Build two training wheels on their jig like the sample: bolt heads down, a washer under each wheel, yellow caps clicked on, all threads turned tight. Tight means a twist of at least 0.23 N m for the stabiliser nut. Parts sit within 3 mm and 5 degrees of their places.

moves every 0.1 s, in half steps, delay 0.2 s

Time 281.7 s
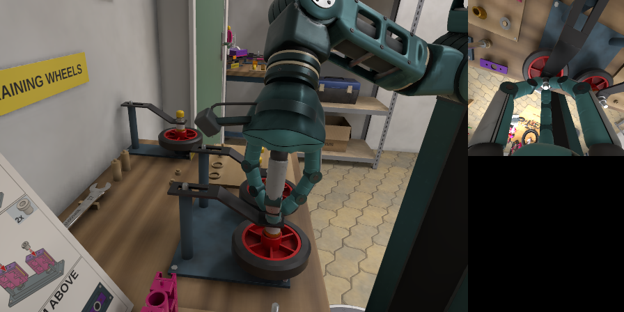C525 R516556334500600501537499593013t500485653i513507652m487508653e583514362

R497494500500518503500
R500488500498434501500
R498488501498388501500t500502499
R497496500498378501500t500501500
R497506500500376500500
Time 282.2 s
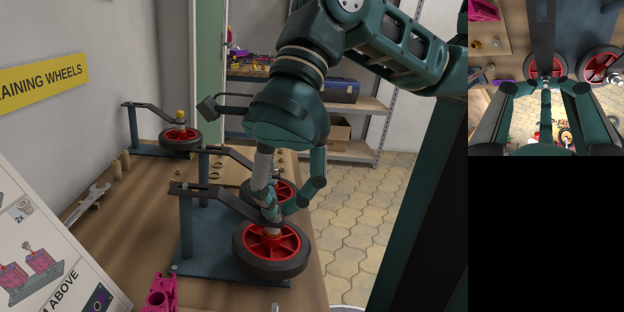C525 R516554334501600500554499584012t500485652i513507652m487507653e589514363

R497512500500392500500t500499501
R499510498500474500500
R500508500500564500500
R503506500500616500500
R501504502500626500500
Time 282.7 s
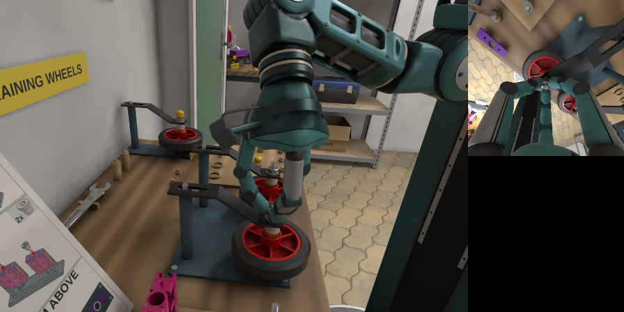C525 R516556334500600500490500600013t500485653i513507652m487507653e577513361

R500502500500626500500
R499500498500612503500t500502499
R499494498500536503500
R500488500500448503500
R498488501498394501500t500502499
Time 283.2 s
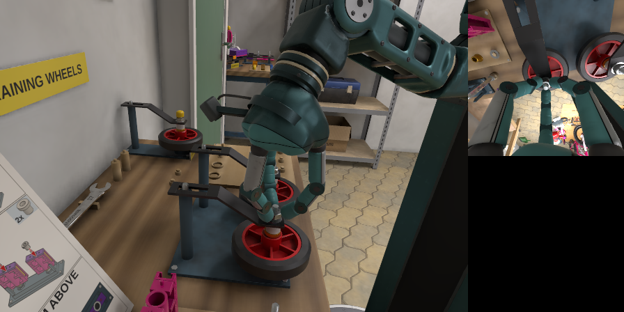C525 R516556334501600500578499562014t500484653i513508653m487508653e590514363

R498494501498378501500
R496502501500376500500t500499500
R496512498500382500500t500499500
R499512498500456500500
R500508500500550500500
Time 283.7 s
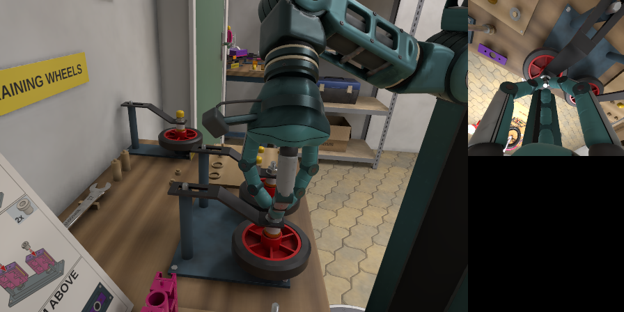C525 R516555334500600501495499600012t500486652i513507652m488507653e580513362

R501506502500610500500
R503504500500626500500t500501500
R503502500500626500500
R500502500501620502500t500502500
R497496500500554503500
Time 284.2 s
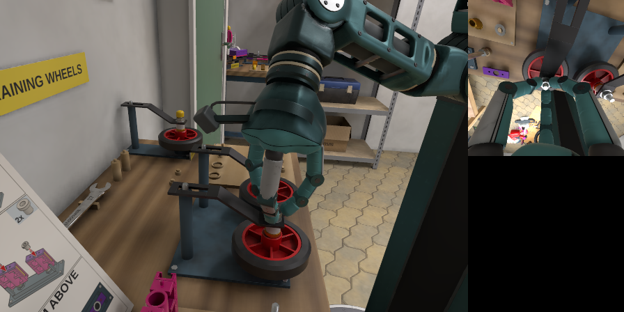C525 R516556334501600500549499587014t500484653i513508653m487508653e585514362

R499488498500462503500
R498486501498402501500t500503500
R497492500498380501500t500501500
R497496500498406501500
R497500500498454501500t500499500
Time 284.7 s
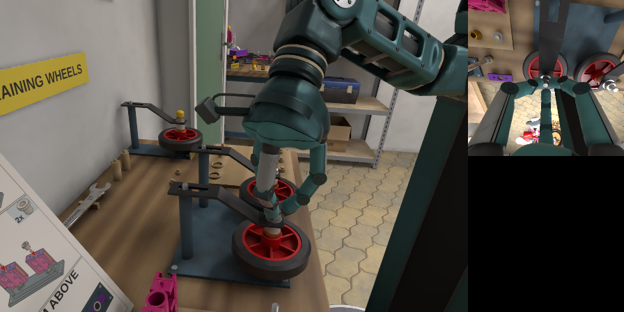C525 R516554334500600500542499591012t500486653i513507652m487507653e587514363

hold
R500500500
hold
R500504500502470499500
R500512500502422499500
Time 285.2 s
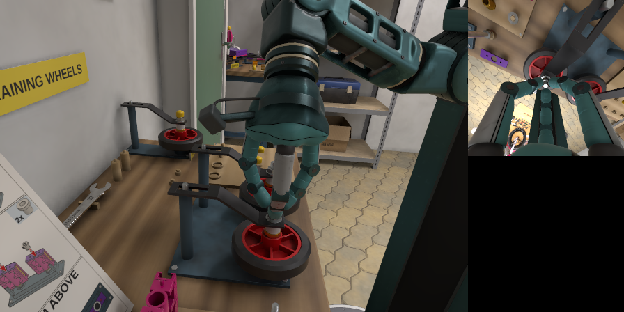C525 R516554334500600500512500599012t500486653i513507652m488507653e581513362

R497512500500450500500
R499508498500536500500
R503506500500602500500
R504504502500622500500t500501499
R503502500500624500500
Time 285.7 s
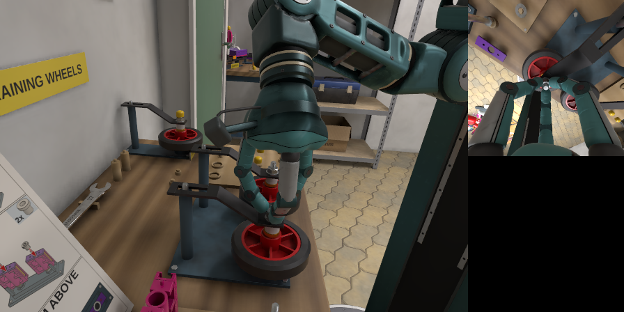C525 R516556334500600501503499600013t500485653i513507652m487508653e578513361

R500502500498622501500
R497498497
R499490498500480503500t500502499
R500486500501410502500
R498490501500382500500
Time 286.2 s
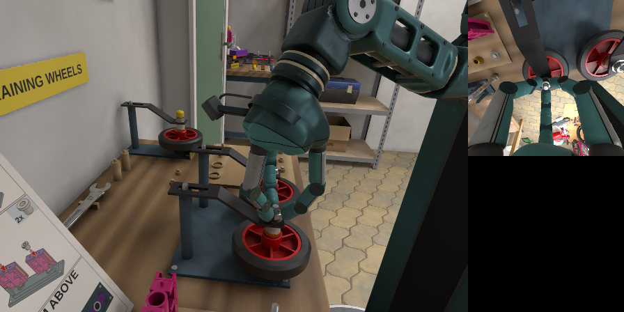C525 R516556334501600500576499565014t500484653i513508653m487508653e591514364

R497500500498378501500
R497510500497376500500t500500501
R497512500499420498500t500499501
R497508500500514500500
R500506500502590499500
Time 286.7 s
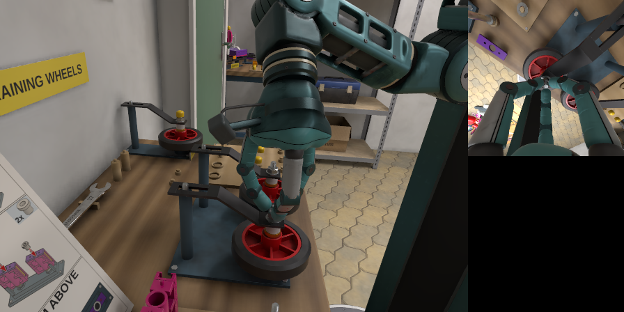C525 R516555334500600500484500599012t500486652i513507652m487507653e579513361

R503506500500622500500
R503504500500626500500
R500502500501624502500t500501499
R499498498500586503500
R499492498500500503500t500502499
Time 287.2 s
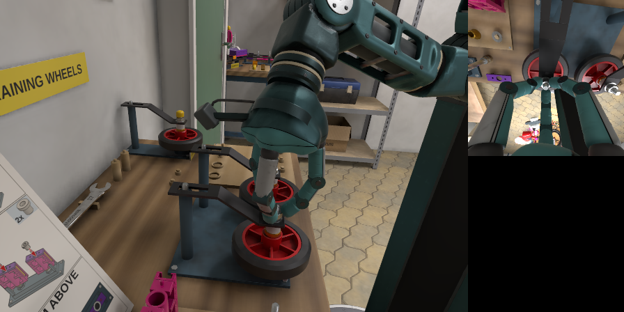C525 R516556334501600500560499580014t500484653i513508653m487507653e587514363

R498488501500422500500
R498490501498386501500
R497496500498376501500
R497508500500376500500
R496512498500404500500
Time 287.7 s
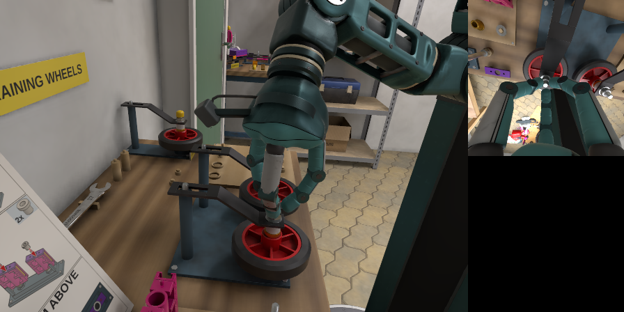C525 R517554334500600500530500595012t500486652i513507652m487507653e586514362

R499510498499494498500
R500506500500578500500t500499501
R503506503500618500500
R504504502500626500500
R500504500500626500500
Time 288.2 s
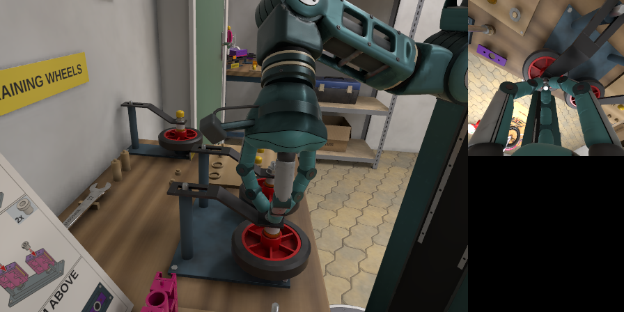C525 R516556334500600500515500599012t500485652i513507652m487507652e580513362

R499500498500602503500
R499494498500518503500t500501499
R500488500500434503500t500502499
R497488500500390500500
R497496500500378500500
